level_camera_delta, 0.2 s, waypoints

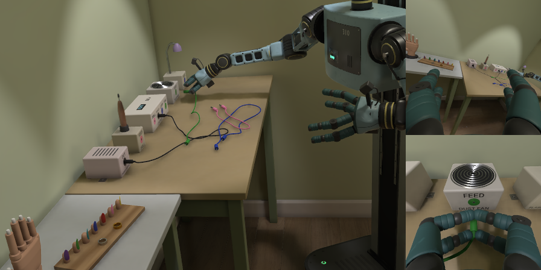R -152 682 2215, -83 53 17, 20 0 98, 0, tips 19 -4 110, 19 7 111, -19 10 109, -19 -9 109. L 233 457 1167, -88 7 47, 42 -32 85, 112, tips 19 66 131, 19 -66 131, -19 -66 131, -19 66 131. Base. Camera 1528, -4 38 93, 99 11 0

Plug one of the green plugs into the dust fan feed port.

R486499503t500506495i500491493m500494496r500506495 L500500500 B500500500
